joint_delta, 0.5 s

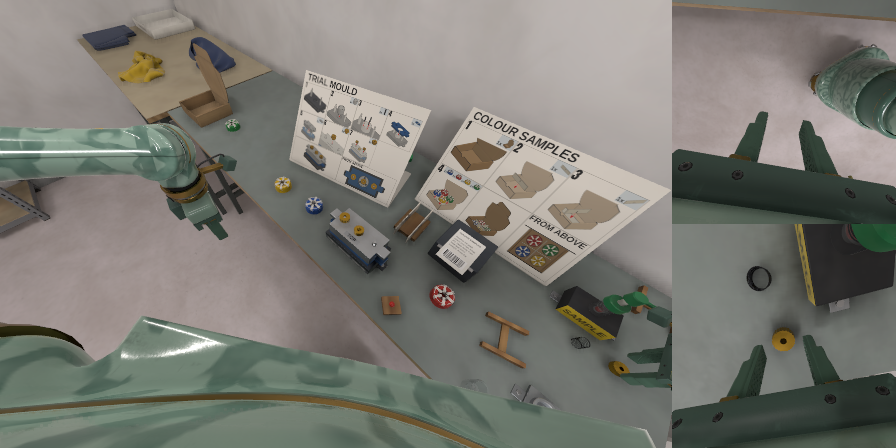R joints 53 92 -93 91 -102 52 111, 262 -590 42, -1 0 -100, 80 -60 -1, 45. L joints 104 73 -119 125 105 -85 33, 353 332 170, 0 0 -100, -70 -71 0, 39. Torso joints 388. Base. Camera 119 14 613, 55 11 -83, 19 -98 0

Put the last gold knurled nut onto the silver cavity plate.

R480466487463518460508500
